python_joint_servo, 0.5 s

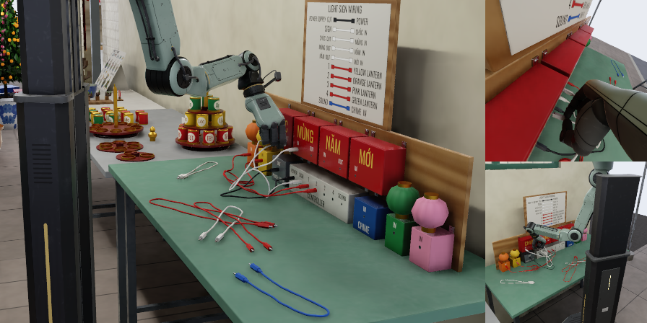R joints -55 12 85 -30 -103 124, 441 326 128, 15 23 -96, 35 -92 -17, 0, tips 20 45 129, 25 64 131, 8 54 75, -13 51 67. Torso joints 834. Base. Camera 313 -1598 546, 1 97 -23, 100 -1 2
arm.servo_j([-0.959, 0.213, 1.481, -0.520, -1.790, 2.164])
arm.gripper.move(0.000)
arm.move_thumb(0.020, 0.045, 0.129)
arm.move_index(0.025, 0.064, 0.131)
arm.move_middle(0.008, 0.054, 0.075)
arm.move_ring(-0.013, 0.051, 0.067)
torso.move(0.834)
base.move(0.000, 0.000, 0.000)

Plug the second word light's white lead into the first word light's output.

arm.servo_j([-0.969, 0.186, 1.521, -0.518, -1.793, 2.164])
arm.gripper.move(0.001)
arm.move_thumb(0.026, 0.067, 0.116)
arm.move_index(0.030, 0.043, 0.117)
arm.move_middle(0.008, 0.053, 0.075)
base.move(0.001, 0.000, -0.001)
